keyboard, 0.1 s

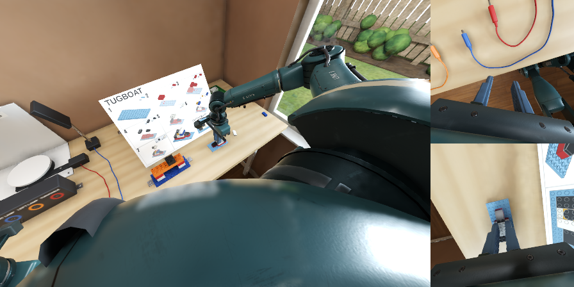R 11 530 416, 1 100 -1, -58 1 81, 13. L -399 479 -44, 1 100 1, 99 -2 10, 38. Base. Head -37 54. Camera 1348, 0 80 59, 100 0 0

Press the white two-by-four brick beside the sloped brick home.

R> f5 k1 j1 B 0 0 -0.1
